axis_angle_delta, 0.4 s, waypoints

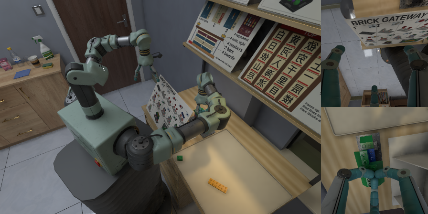R 581 -160 132, -8 -5 -100, -46 89 0, 4, tips 0 -9 133, 8 5 133, -9 5 132. L 483 182 336, 0 0 -100, 0 -100 0, 142, tips 0 82 147, 71 -41 147, -71 -41 147. Base. Camera -127 -508 944, 51 51 -70, 65 -76 -8

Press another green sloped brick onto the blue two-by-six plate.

right position: 0.0 -0.1 0.5; rotation: -0.24 0.95 -0.19 0.1; gripper: 1.3; thumb: 0.0 -0.5 0.0; index: 0.4 0.2 0.0; middle: -0.4 0.2 0.0
left position: 0.0 0.0 0.0; rotation: 0.18 0.98 0.03 0.1
base: 0.0 0.0 0.0
